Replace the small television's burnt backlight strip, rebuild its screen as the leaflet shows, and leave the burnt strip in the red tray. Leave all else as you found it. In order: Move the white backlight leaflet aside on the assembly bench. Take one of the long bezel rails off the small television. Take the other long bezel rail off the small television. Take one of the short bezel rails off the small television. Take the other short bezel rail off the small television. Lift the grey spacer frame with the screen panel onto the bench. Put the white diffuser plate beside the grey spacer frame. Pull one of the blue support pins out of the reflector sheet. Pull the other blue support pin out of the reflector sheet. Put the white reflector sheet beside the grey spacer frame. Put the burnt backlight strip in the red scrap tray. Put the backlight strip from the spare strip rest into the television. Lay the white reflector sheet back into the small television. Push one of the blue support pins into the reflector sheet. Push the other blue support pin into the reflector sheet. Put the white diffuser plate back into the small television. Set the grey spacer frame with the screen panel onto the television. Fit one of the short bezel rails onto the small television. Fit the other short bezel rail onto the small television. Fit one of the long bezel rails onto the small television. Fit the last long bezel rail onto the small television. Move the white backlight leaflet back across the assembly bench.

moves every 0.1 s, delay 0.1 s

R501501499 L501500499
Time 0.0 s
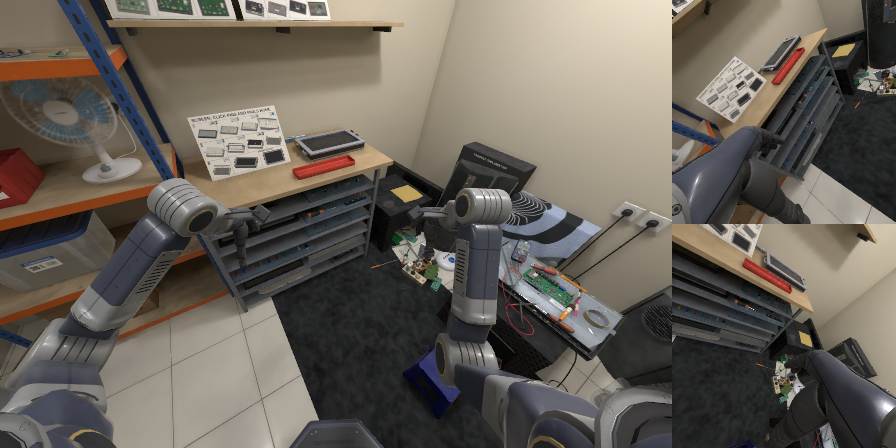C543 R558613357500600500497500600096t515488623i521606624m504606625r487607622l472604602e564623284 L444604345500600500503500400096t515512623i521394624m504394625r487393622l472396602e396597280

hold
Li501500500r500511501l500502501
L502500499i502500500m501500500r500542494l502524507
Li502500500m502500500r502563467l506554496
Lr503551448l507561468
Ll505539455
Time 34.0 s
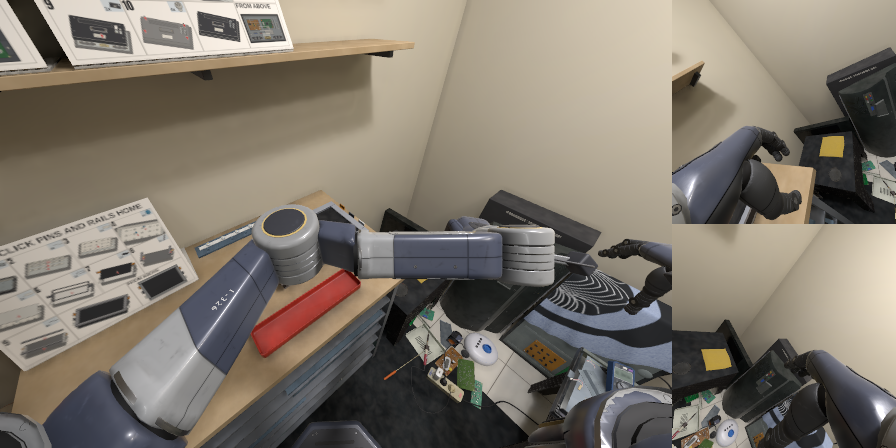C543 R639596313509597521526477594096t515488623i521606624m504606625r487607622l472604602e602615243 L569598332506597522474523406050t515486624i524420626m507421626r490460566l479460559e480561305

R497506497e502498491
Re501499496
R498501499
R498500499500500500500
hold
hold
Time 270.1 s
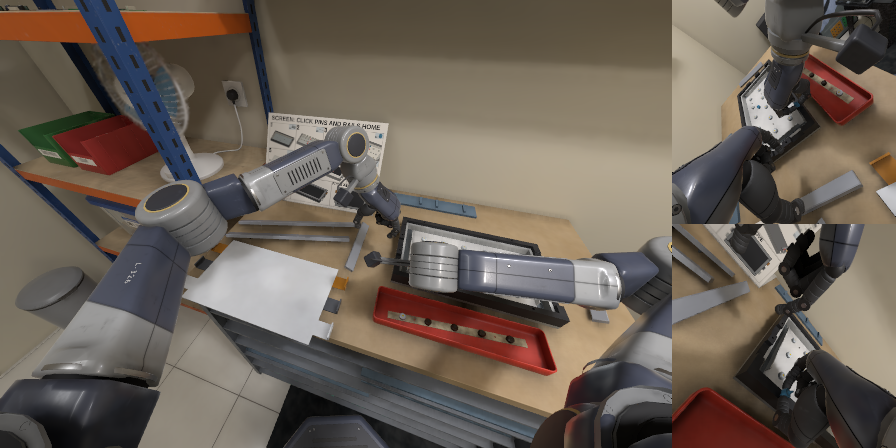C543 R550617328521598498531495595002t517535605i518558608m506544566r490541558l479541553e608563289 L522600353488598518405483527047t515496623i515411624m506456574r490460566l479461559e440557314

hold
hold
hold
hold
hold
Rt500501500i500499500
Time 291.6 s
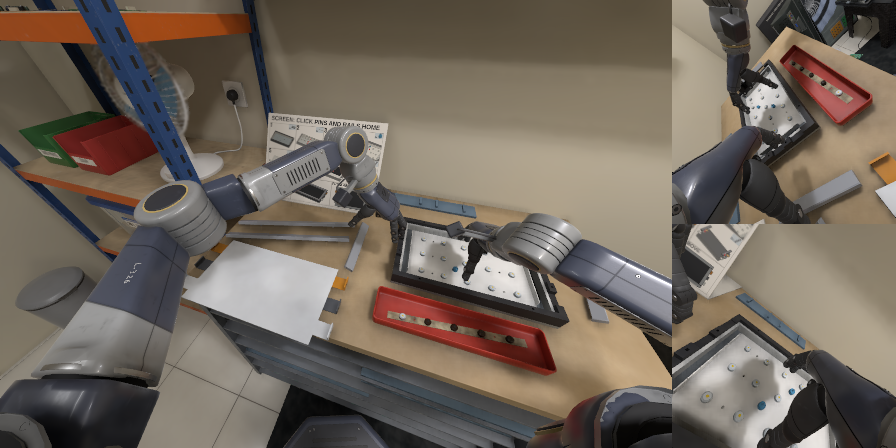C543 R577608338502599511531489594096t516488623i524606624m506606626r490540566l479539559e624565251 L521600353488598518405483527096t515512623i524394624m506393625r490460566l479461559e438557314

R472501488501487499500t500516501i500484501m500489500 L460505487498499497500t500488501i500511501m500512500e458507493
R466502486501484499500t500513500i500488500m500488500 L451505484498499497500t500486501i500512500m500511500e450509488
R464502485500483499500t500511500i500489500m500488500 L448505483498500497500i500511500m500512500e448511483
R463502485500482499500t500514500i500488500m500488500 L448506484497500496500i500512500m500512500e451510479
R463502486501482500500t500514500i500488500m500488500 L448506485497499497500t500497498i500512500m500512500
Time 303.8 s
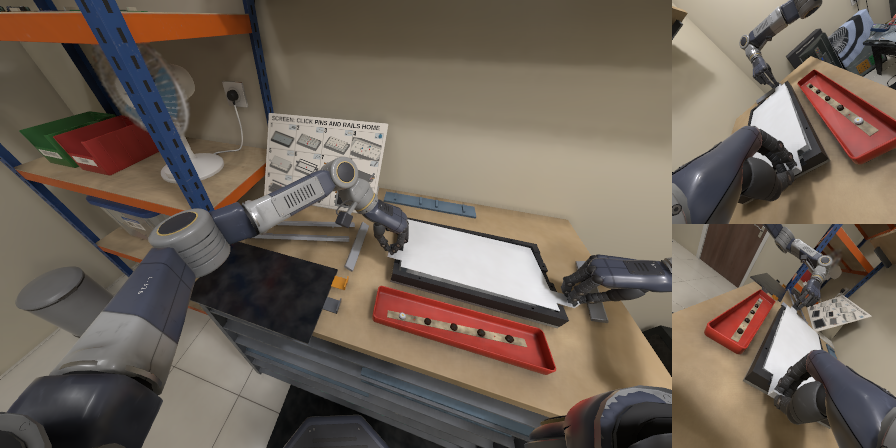C543 R630613313485598509410483540000t515541624i521552625m505553625r490543556l478542551e623576238 L533609346514599500403514522000t516459624i527449624m507447625r489457556l478458551e437570314

R500503501502501498500 L499506499502500498500
R500504501502501498500 L499506499
R500504501502501498500 L499506499501500499500
R500503501502501499500 L499506499501500499500
R500503501502501499500 L499506499502500498500
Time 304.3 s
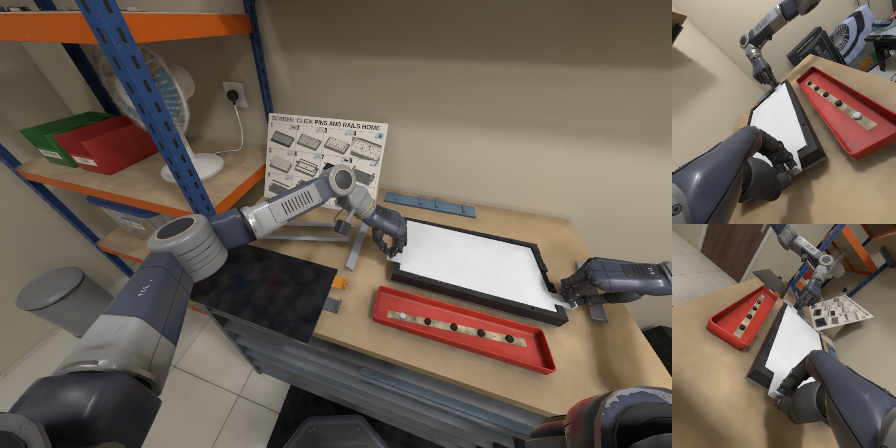C543 R630615313488599512410484540000t515541624i517552625m505553625r490543556l478542551e622578236 L533612346516599503404515523000t516459624i527449624m507447625r489457556l478458551e435572313

R500503501502500498500t504532483 L498506499e495500499
R500502501502500498500 L499505499501500499500
R500503501 L499504499501500499500t505469484i493515492
L499503499
hold
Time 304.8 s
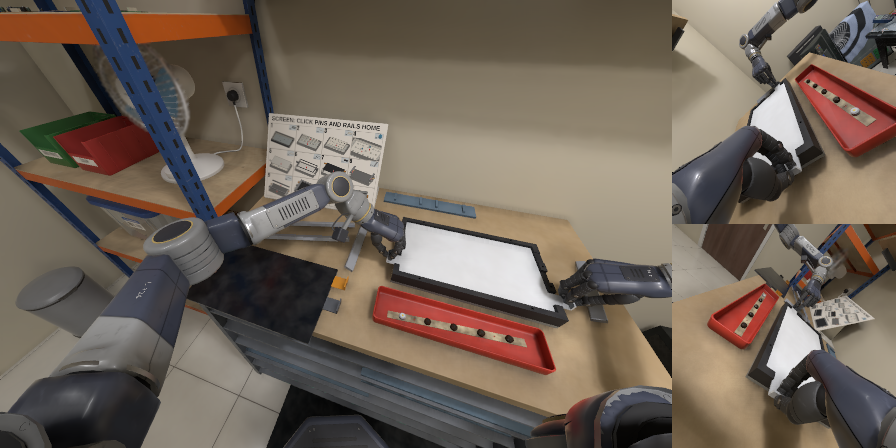C543 R630616313490598514409485539000t515541624i517552625m505553625r490543556l478542551e622579234 L532615346519598505404517523000t515459624i524448624m507447625r489457556l478458551e433574313

Rt503532483i502484492 Li496514493
hold
Li499513494
Rt501532483i497487494 Li503512495
hold
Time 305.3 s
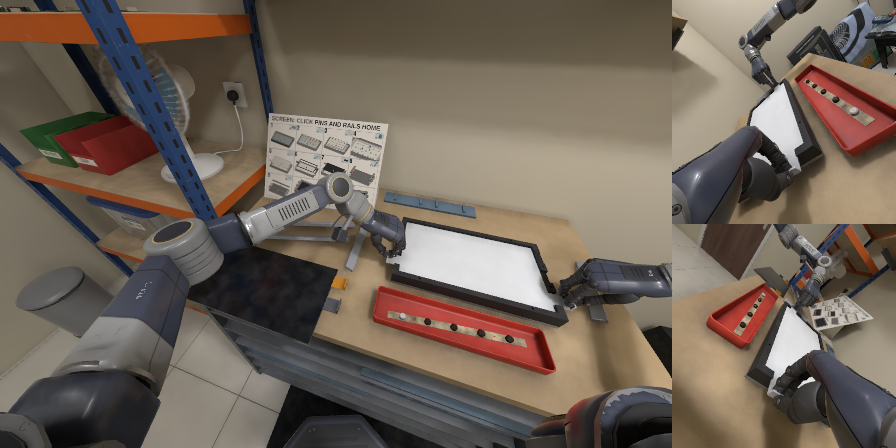C543 R630615313490598514409485539000t516540624i524551625m505553625r490543556l478542551e622579235 L532615346519598505404517523000t515459623i519448624m506447625r489457556l478458551e433574313

Li499513494
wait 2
L499501500
L498502500
hold
Lt504470484
R500504501501501499500
hold
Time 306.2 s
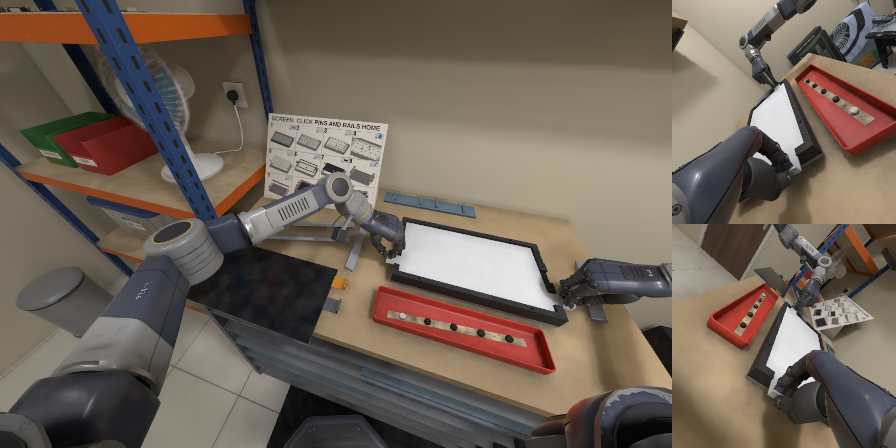C543 R630615313490598514409485539000t515541624i523552625m505553625r490543556l478542551e622579235 L532615346519598505404517523000t515459623i521448625m507446625r489457556l478458551e433574313

R499500499500500499500
hold
R499501500500500500500
hold
R499500499500500499500
hold
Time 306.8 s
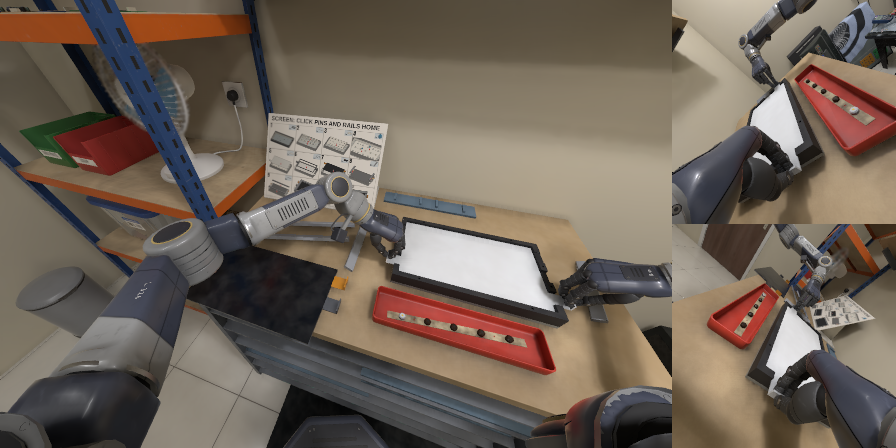C543 R629615313490599514409485539000t515541624i523552625m505553625r490543556l478542551e622579234 L532615346519598505404517523000t515459623i521447625m507446625r489457556l478458551e432574313

Lt503470484
hold
Rt500523489i498490496m500487492 Lt502479490i500510496m498514492
Rt500507498i500497499m500496498 Lt501494498i500503499m500504498
Rt500499500i500501500m499501500 Lt500501500i500499500m501499500
Rt499498500i500502500m498502500 Lt501502500i499497500m503498500
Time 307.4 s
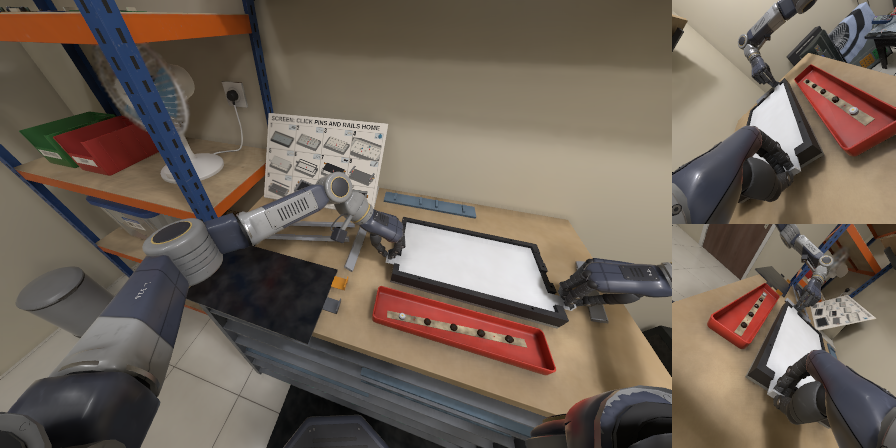C543 R629615313491599514409486539000t516540624i523552625m508554625r490543556l478542551e622578234 L532615346519598505404517523000t514460623i521447625m503446626r489457556l478458551e432574313

Rt499497500i500503500m499503500 Lt500503500i499497500m501497500
Rt499496500i500505500m499504500 Lt500504500i499496500m500496500
Rt500494500i500508500m500506500r500499502l500500503 Lt500506500i501494500m500494499r500501502l500501501
Ri500508500r500498506l500499504 Li502496500m500496499r500502506l501502505
Rt500497500i500504500r500498504l501497506 Lt500504501i503497501m500498500r500502504l501502504
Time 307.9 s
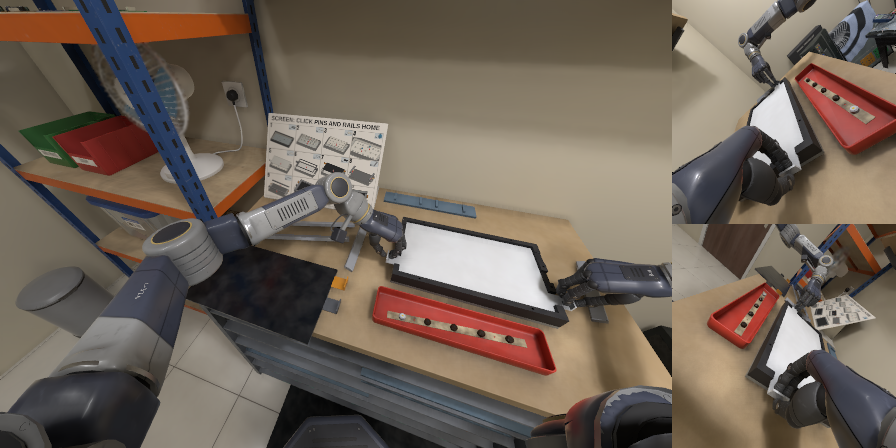C543 R629615312491599514409486539009t515535624i523558625m505559626r490543556l478542551e622578234 L532615346519598505404517523009t515464623i520441625m506440626r490457556l478458551e432574312

Rr500498506l500498503 L499500498r500502506l501501506
R499499499500500501500r500499505l500500502 L499499498i501499500r500501505
R500497500501500501500l500500502 L499494499r500501505l500500504
R499493502501501501500 L499489499r500500502
R493484504r500500501 L497483498r500500501
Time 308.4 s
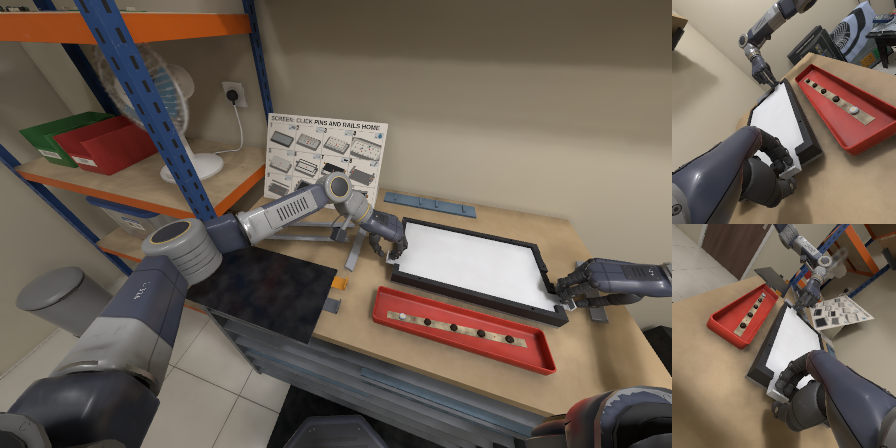C543 R630615312490598514409485539015t515532624i523562625m506562626r490540565l478540557e622578234 L532614346519598505404517523015t515468624i523438625m506438626r490460565l479461558e432574312

R484478507r500500501l501500501 L493480497
R473479513e502492504 L487484495
R463483518e502493506 L483493493
R456487519l500499501e501498507 L479498493
R453490518e501499508 L474501492
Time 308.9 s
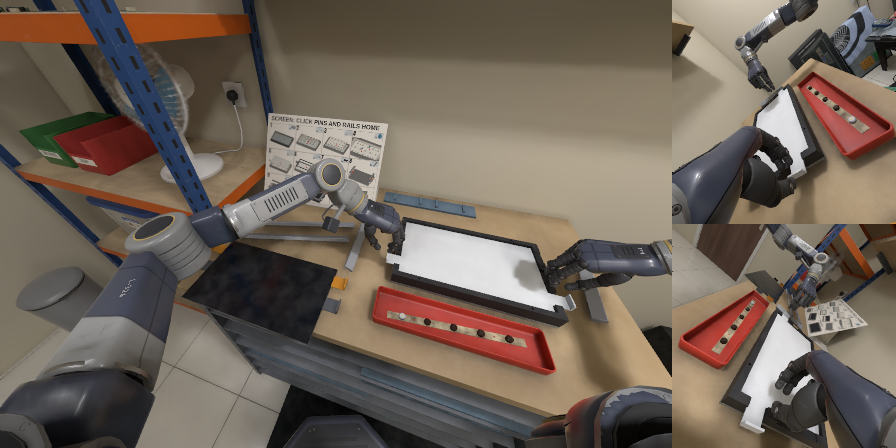C543 R619605319490598514410485540015t515532624i523562625m506562626r490540566l479540559e622575235 L527606344519598505404517523015t515468624i523438625m506438626r490460566l478461559e427571312

R452492516e501500508 L469502490e473500491
R451494513e500501509 L466502488e468501488
R449495510e500501509 L462502488500499500500e466503485
R449497508e500500509 L458503488e466504483
R449498506e500499510 L455503488e466506480
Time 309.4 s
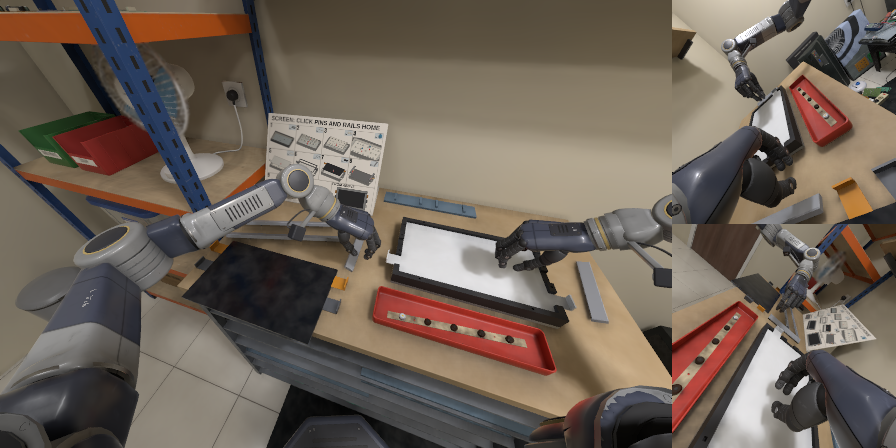C543 R593601327490598514410485540015t515532624i523562625m506562626r490540566l478539560e623575239 L510607339519598506404517522015t515468624i523438625m506438626r490460566l478461559e411572306

R449500503501501500500e500499511 L453503488e467506477
R450502500e500499511 L451502490e468505474
R451503498e500498513 L450502491499500501500e471506473
R452503497e500497515 L449503493e473505472
R453505495500500501500e500496516 L449503495500499501500e476503472
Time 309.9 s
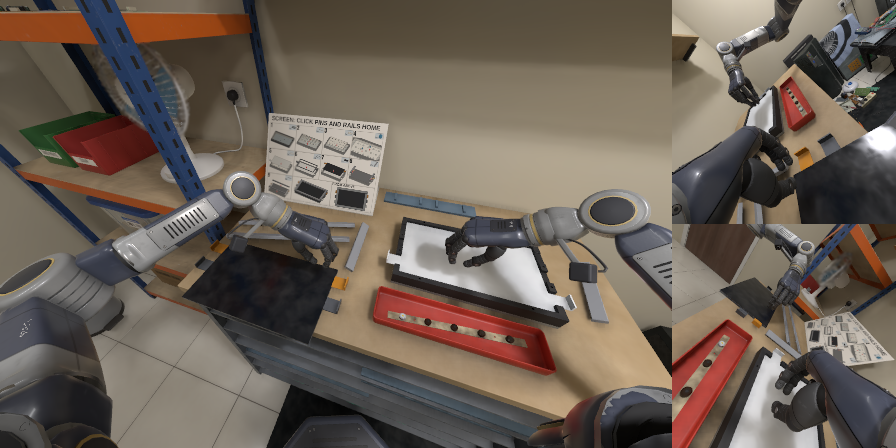C543 R566601329490598515410485541015t515532624i523562625m506562626r490540566l478539560e623575245 L485608334519598505404517522015t515468624i523438625m506438626r490460566l478461559e393576292

R455506493e499495516 L448503497e479502474
R457506492e499494518 L448503499e483502476
R459507491e498494519 L449503502e486501479
R459508490e497493521 L449503505e489499483
R460508489e496492524 L449503507e492497487
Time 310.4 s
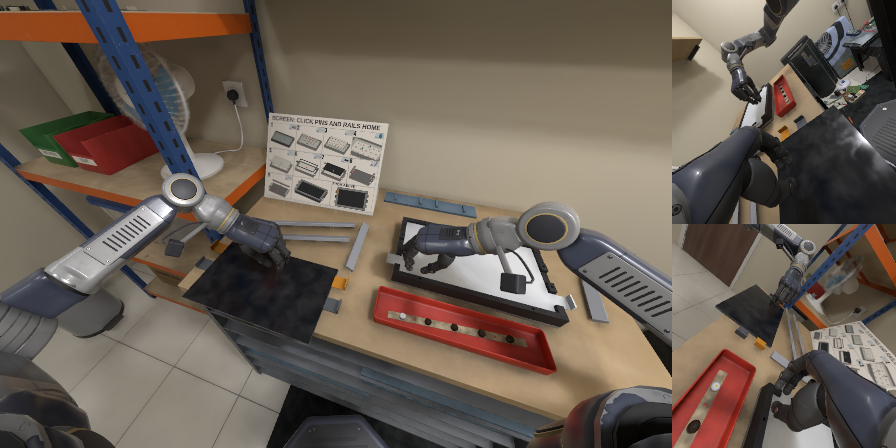C543 R542603326490598514410485541015t515532624i523562625m506562626r490540566l478539560e623572254 L457609333518598506404517521015t515468624i523438625m506438626r490460566l478461559e382578277

R461508489500501500500e495491526 L450502508500499501500e493496489
R462508489e493490528 L450502509e496495496
R463508488e490491531 L450503511e498493500
R464508488e487494533 L451503513e500491504
R464509489501501501500e484497535 L452503514e503491510
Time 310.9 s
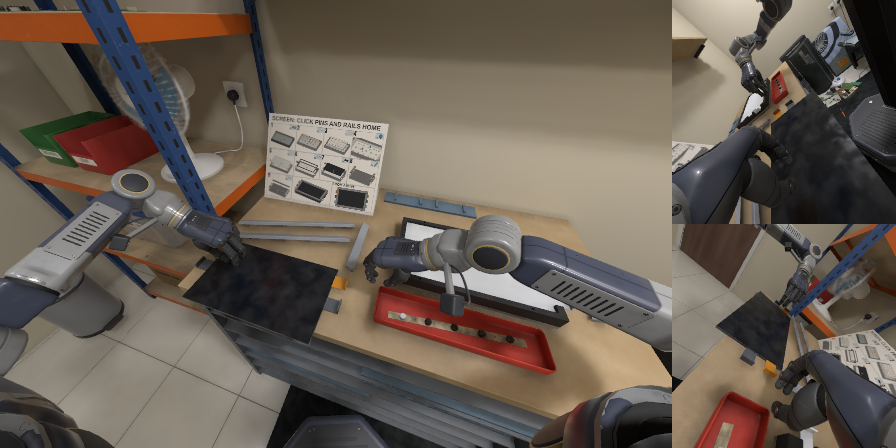C543 R521608321490598514410485542015t515532624i523562625m506562626r490540566l478539560e619567270 L429610339518598506403517520015t515468624i523438625m506438626r490460566l478461559e378576272

R464509489 L453503514500499501500e504489513
R467510489 L456504513
R475514491 L466509510
R483516493 L477513507
R492515496 L489513504
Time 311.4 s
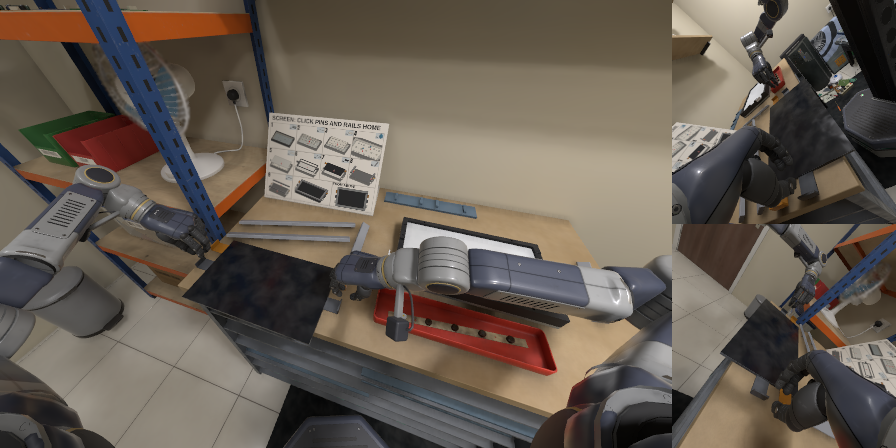C543 R503613315490598515411484542015t515532624i523562625m506562626r490540566l478539560e610569287 L405612346518598506403517519015t515468624i523438625m506438626r490460566l478461559e381573277

R498512498 L498510501
L501506499
hold
hold
hold
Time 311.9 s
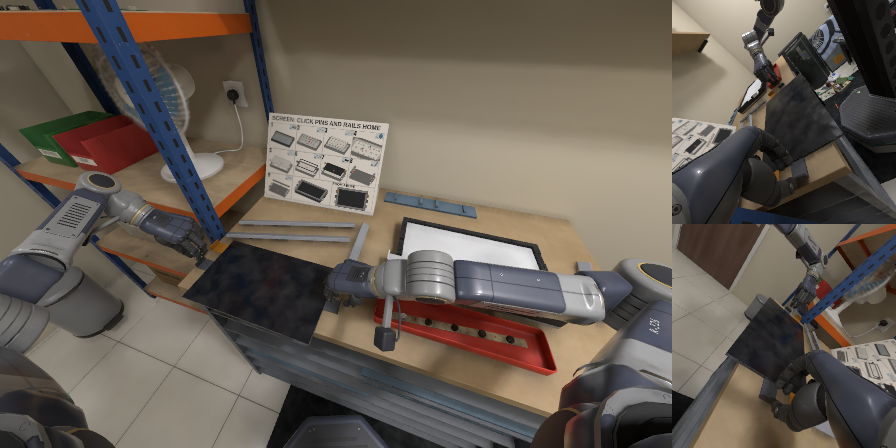C543 R500618315490598515411484542015t515532624i523562625m506562626r490540566l478539560e608573289 L402617347518598506403516519015t515468624i523438625m506438626r490460566l478461559e382574279

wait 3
L502500499
hold
L502500499
hold
hold
R500502499
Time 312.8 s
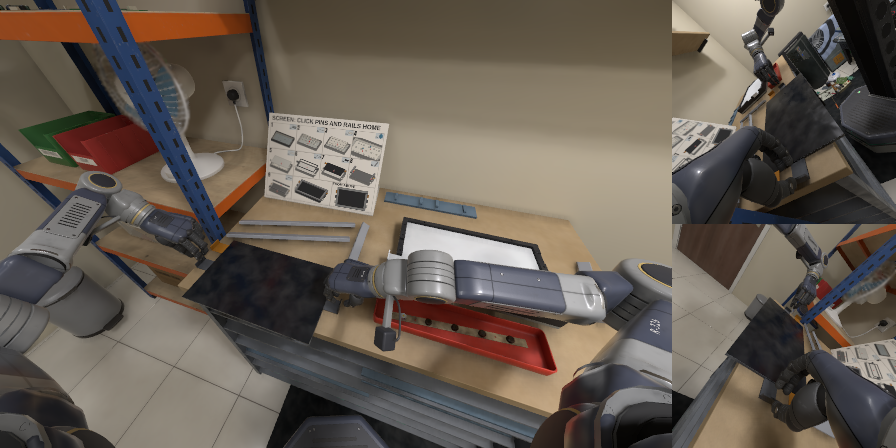C543 R500618315490598515411484542015t515532624i523562625m506562626r490540566l478539560e608573289 L403617347517598506403516519015t515468624i523438625m506438626r490460566l478461559e382574279

R500504499 L500504499
R499507499499501500500 L500508500500501500500
R499511498 L500512500
R499514498 L500514500
R499513499 L500512499
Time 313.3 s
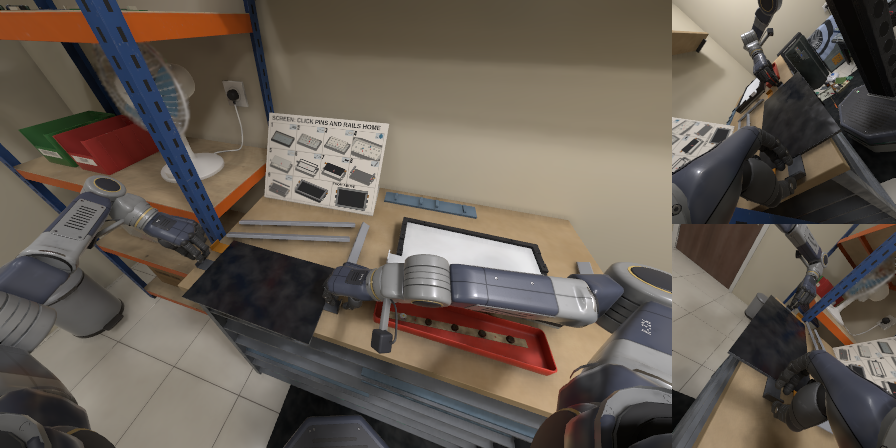C543 R500621314490598514411485543015t515532624i523562625m506562626r490540566l478539560e607575289 L402620347518598506403516520015t515468624i523438625m506438626r490460566l478461559e383575279

R500509499 L501508499
Re499498501 L501504499
hold
hold
Rt501503500i500496500m500495499 Lt500495500i501503500m500505500
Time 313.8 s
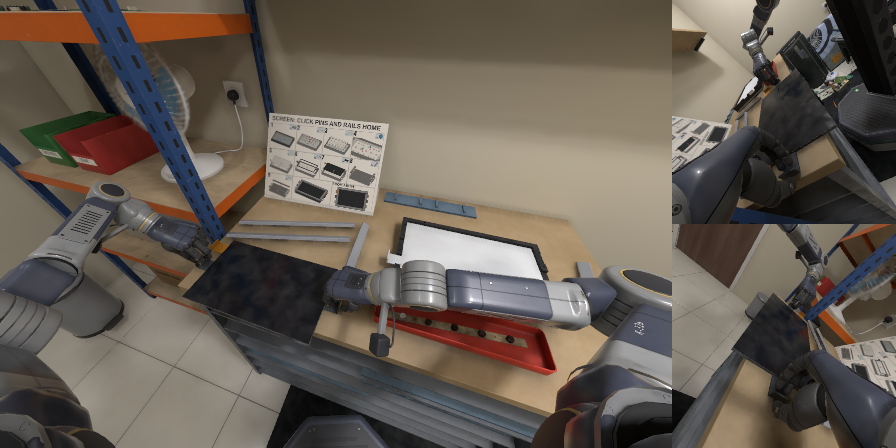C543 R500624314490598514411485543014t514533624i523562625m506562626r490540566l478539560e607577289 L402623347518598506403516520015t515468624i523438625m506438626r490460566l478461559e383577280

Li501504500
Rt500504500i500495500m500495500 Lt500495500i500504500m500506500
Rt500504500i500495500m500496500 Lt500495500i500505500m500506500
Ri500495500m500496500 Lt500495500i500505500m500506500
Rt500503500i500495500m500495500 Lt500495500i500505500m500503500
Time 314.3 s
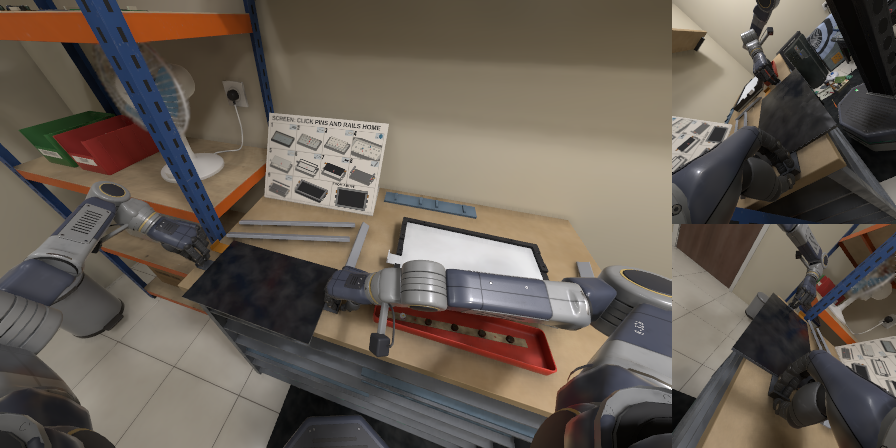C543 R500624314490598515411484543004t515537624i523557626m506556625r490540566l478539560e607577289 L402623348518598506403516520003t515462625i524444625m507445626r490460566l478461559e383577280

R501503499t500504500i500494500m501500500 Lt500500499i500505500m500501499
Rt501506498i500496498m500497498 Lt501486495i498505498m499509496r500500499l501500499
Rt503519492i498491495m499491494r500500497l501501498 Lt503473488i497510495m498515492r500500497l501500497
Rt504530484i496486492m499485491 Lt505464482i496514492m498519489
Rt505531483m499484491r500500497l501500497 Lt506466482r500500497
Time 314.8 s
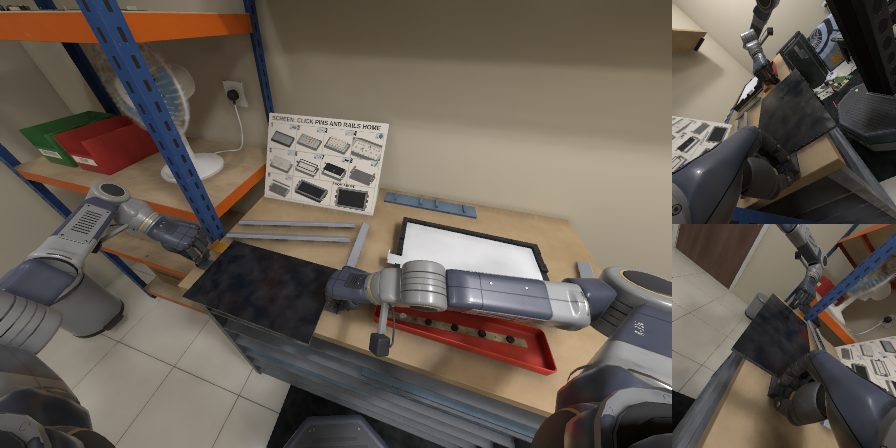C543 R499624314489598514411484543000t515540624i523552625m506554625r490540565l479539559e607578289 L402623347518598506403516520000t514460624i523448625m504446626r490460564l479461558e383577280

Ri497487494r500500497l500500498 Lr500500497l501500498
Rr500500497l500500498 Ll501499498
R501500499t507530485r500500497l500500498 L501498499m499519488r500500497l500499498
R501498499t506530485r500500497l501501498 L501496499r500499497l500500498
R501495499 L501493499
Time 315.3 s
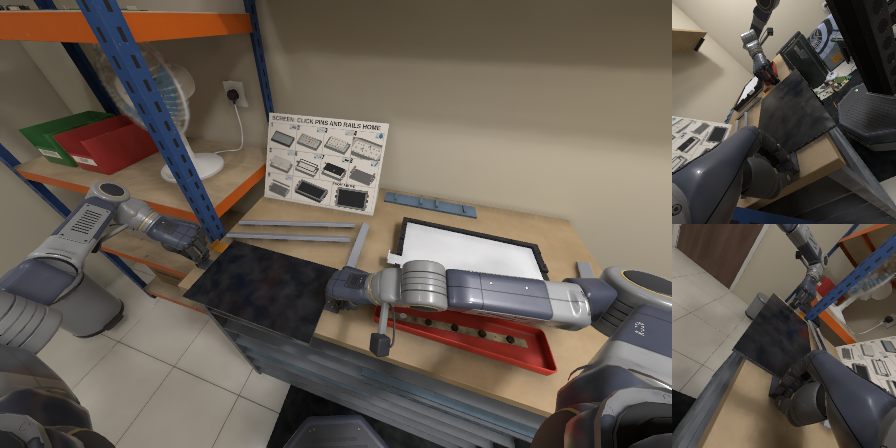C543 R500624314490598514411484543000t513541623i521552624m504554625r490540560l479540555e607577289 L402623347518598506403516520000t514459624i523448625m506446626r490460560l479460554e383577280

R501492499r500501497l500501498 L501492498r500499498l500499498e498490502
R501493499 L501493498e499493502
R500496499 L500494499e500495502
R500498499r499501499l500501498 Lt506468483m499520488r500499498l500499498e501498502
L501499499
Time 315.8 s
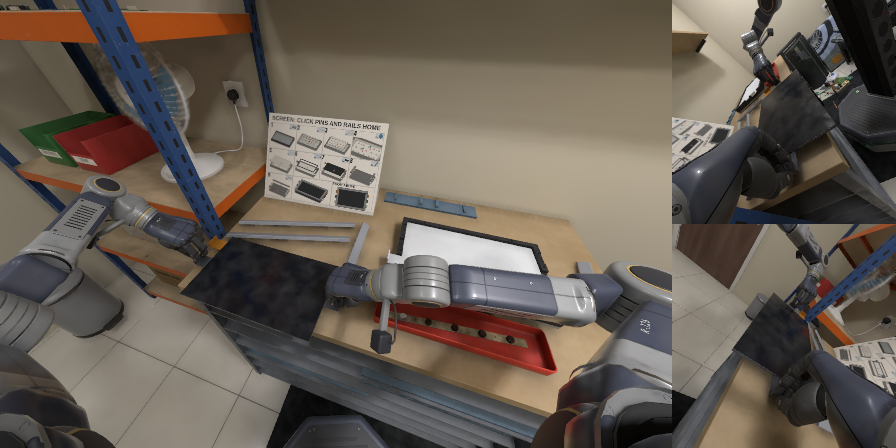C543 R500620314490598514411484543000t513541623i521552624m504554625r490541557l479541553e607575289 L402619347518598506403516520000t514459624i523448625m505446626r490459557l478459552e383574280

hold
Rr500501499
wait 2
R501495499 L501494499
R501488499 L501487498
R503479499 L503478497
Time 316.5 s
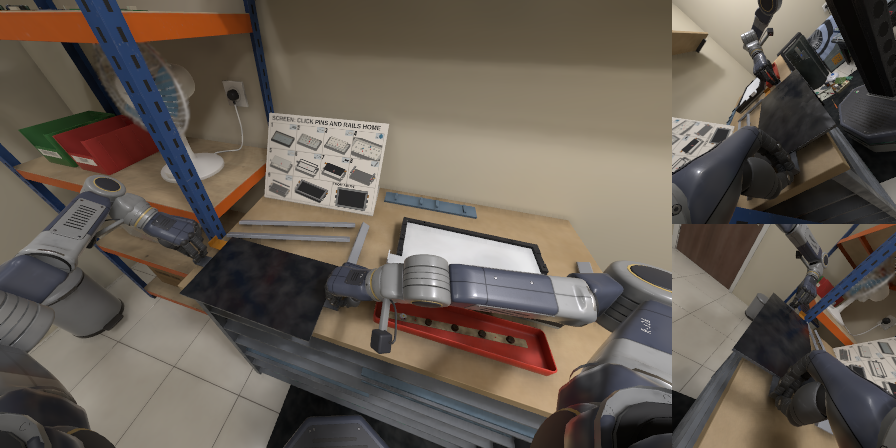C543 R500620314490598514411484543000t513541623i521552624m504554625r490542556l478542551e607575289 L402619347518598506403516520000t514459624i523448625m506446626r490458556l478458551e383574279

R507472500 L506472496500499500500
R518473501500498500500m501483490r500501500 L516473493500497500500
R531480503500496500500 L527478488500496500500e490495484
R543486504501495500500 L538483485500495500500e490500481
R550489505501494500500 L545487485500494500500e492503482
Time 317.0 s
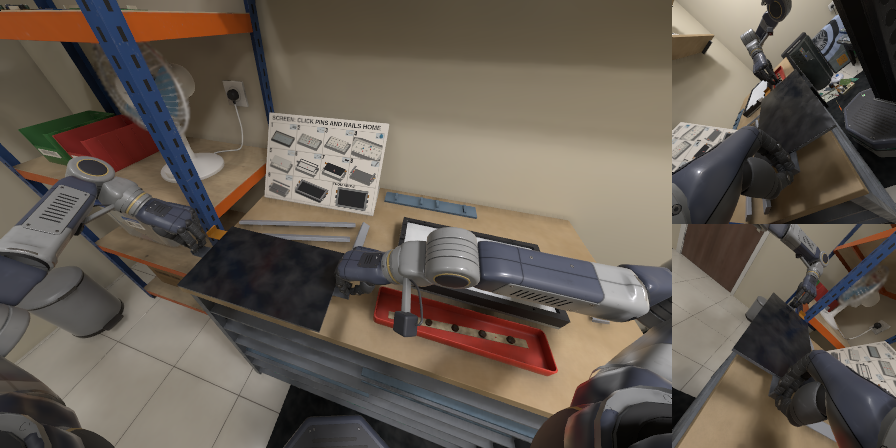C543 R507607315490598514410485540000t513540623i521552624m504554625r490543556l478542551e613565282 L409606345517598506403516517000t514459624i523448625m506446626r490458556l478458551e379571275

R552492506501495500500 L548490488501494500500e496504491
R552493507501496500500 L548492491501496500500e499502497
R552494507500497500500 L549493496500497499500e503499507
R552496507500498500500 L550494500500498499500e506498513
R552497508 L551495503e509495519
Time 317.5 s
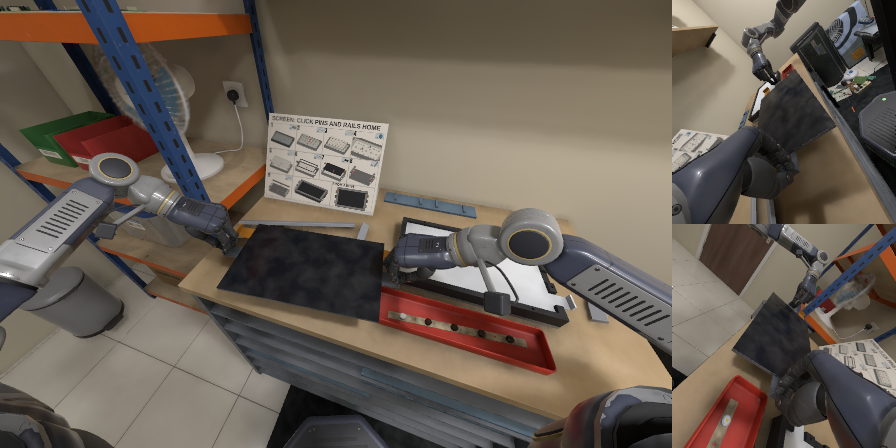C543 R534602319488598515407484532000t513540623i521551624m505554625r490543556l478542551e623571256 L434600340516598508401515508000t514459624i523448624m506446626r490458556l478458551e377572271

R552498509 L551495505501499500500e512495523
R552499509501500500500 L551496507e515495526
R551500510 L551498509e518494528
R551501510 L551499510501500500500e521494529
R551502510500500500500t505530484i499488495 L551500511e524495529
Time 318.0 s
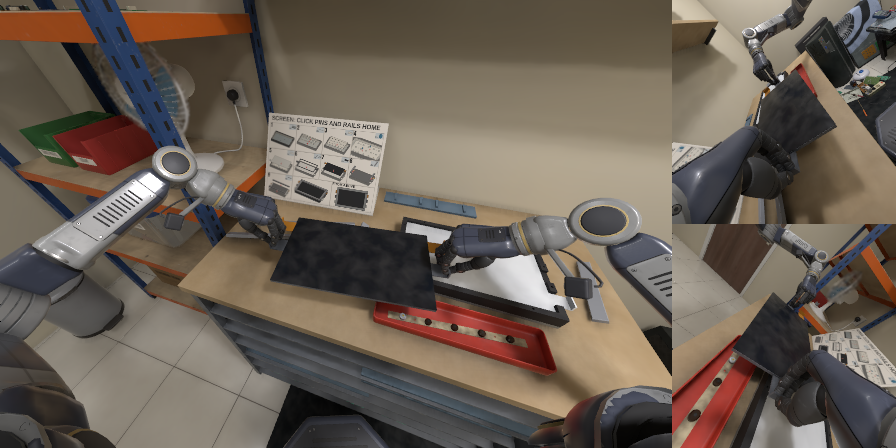C543 R562600324487598516406483531000t513540623i521551624m505554625r490543556l478542551e623576243 L461598344515598509401514507000t514459624i523448624m506446626r490458556l478458551e384569284

R551503510 L551501511501500499500e527495529
R550504509 L551501510501500499500e529495528
R549504507501501499500 L550502510501501500500e533495528
R549504505501502499500 L550502510501501500500i497513494r500499500e536494527
R549505503500502500500 L550503509502502499500e537495524
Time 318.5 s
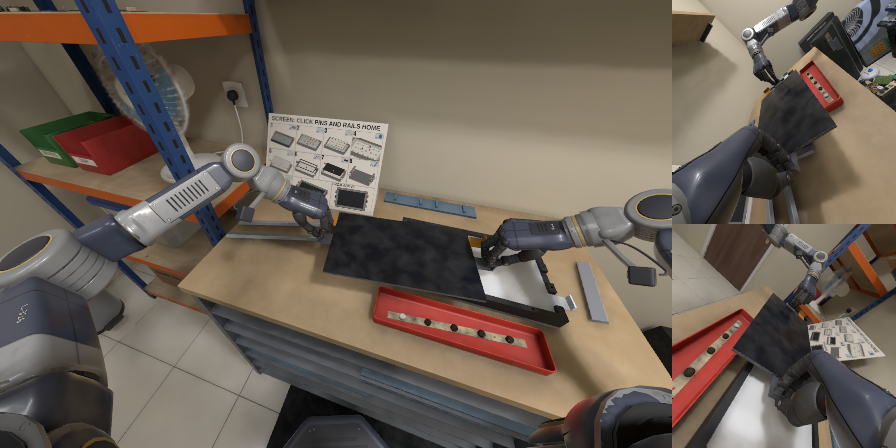C543 R590602329487598517407482531000t513540623i522551625m505553625r490543556l478542551e623577242 L489599350515598510401514508000t514459624i523448624m506446626r490458556l478458551e399567299

R548506501500503500500 L550504509502502499500e540498522
R547506498500503499500 L550504510501503500500e546499521
R546506496500504499500 L550504510501504500500e550498519
R545507494500505499500 L549505510501504500500e551497515
R542508493501505499500 L547506510501504499500e552500511
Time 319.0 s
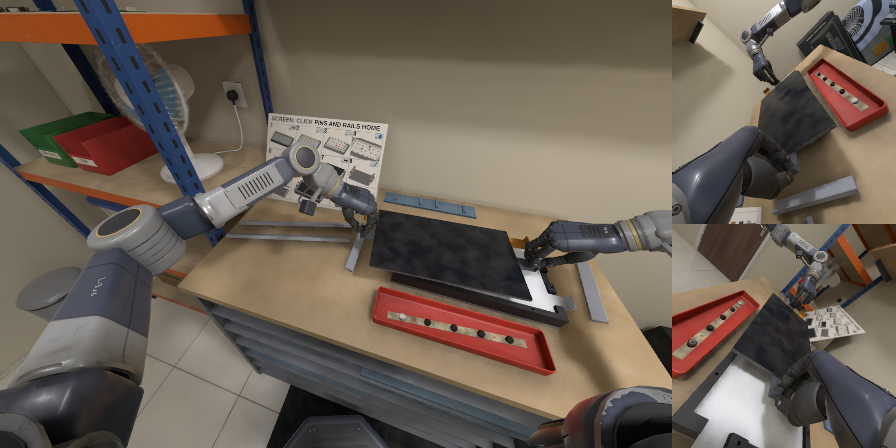C543 R616604329488598518409482536000t513540623i522551625m505553625r490543556l478542551e623575244 L517601355515598510402514514000t514459624i522448625m506446626r490457556l478458550e423565311

R536509493501504499500 L540507508501504499500e546500506
R527512493500503500500 L530510505501503500500
R514512495 L517510503
R504509498499501499500 L506508501
R499505499 L500504500501500499500
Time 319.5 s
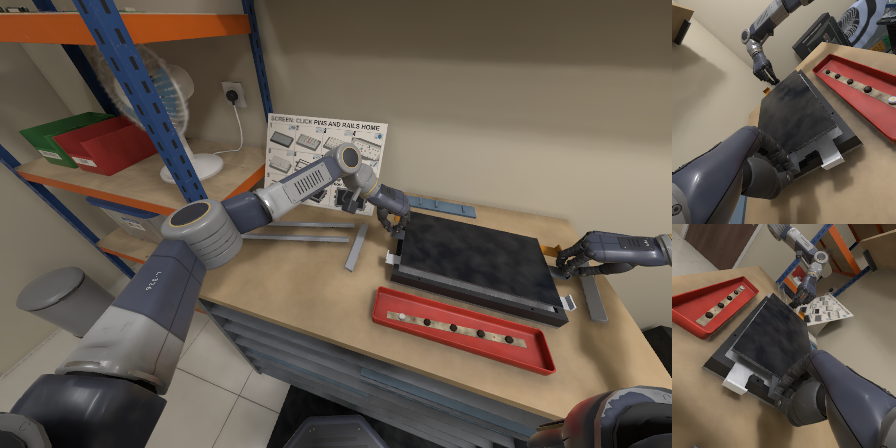C543 R633609327488597520411481542000t513540623i522551625m505553625r490543556l478542551e622574246 L536606359515598510403513520000t514459624i522448625m506446626r490457556l478458550e443566314

Li498513494m498521487
hold
hold
hold
hold
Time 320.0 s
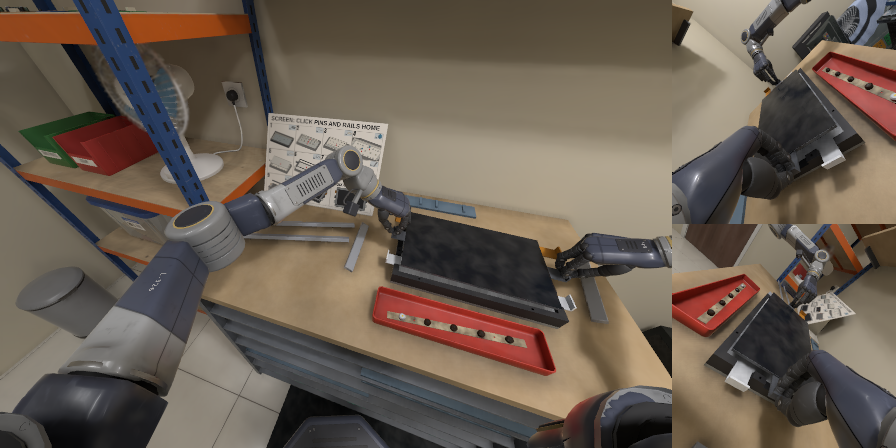C543 R634610327489598519411482542000t513540623i522551625m505553625r490543556l478542551e623575246 L537607360516598511403514521000t514459624i523448625m506446626r490457556l478458550e444567314

hold
R498502499t504530484i499489495 L498503499
R498505499 L497505499
R498507499 L498507499
R498507499 L498508499
R498506499 L498507498
